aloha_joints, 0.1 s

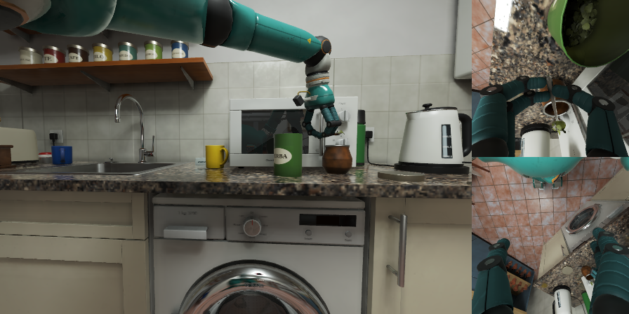R joints 170 41 -78 72 143 -115 -7, 304 16 390, 0 0 -100, 0 100 0, 126, tips 0 -75 146, 12 74 147, -12 74 147. L joints 138 59 -114 57 -64 76 88, 689 301 114, 24 4 -97, 36 92 13, 4, tips 0 11 129, 12 -13 130, -12 -7 130. Torso joints 397. Camera 157 69 81, 65 76 -5, 76 -65 0
[2.404, 1.037, -1.982, 0.994, -1.111, 1.335, 1.538, 0.03, 0.000, 0.011, 0.129, 0.012, -0.013, 0.130, -0.012, -0.007, 0.130, 2.959, 0.709, -1.359, 1.255, 2.494, -2.012, -0.125, 1.00, 0.000, -0.075, 0.146, 0.012, 0.074, 0.147, -0.012, 0.074, 0.147, 0.397]

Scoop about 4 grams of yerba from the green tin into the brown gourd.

[2.418, 0.930, -2.055, 0.970, -1.204, 1.386, 1.623, 0.00, 0.000, 0.008, 0.127, 0.012, -0.013, 0.130, -0.012, -0.005, 0.129, 2.958, 0.709, -1.359, 1.255, 2.494, -2.012, -0.125, 1.00, 0.000, -0.075, 0.146, 0.012, 0.074, 0.147, -0.012, 0.074, 0.147, 0.397]
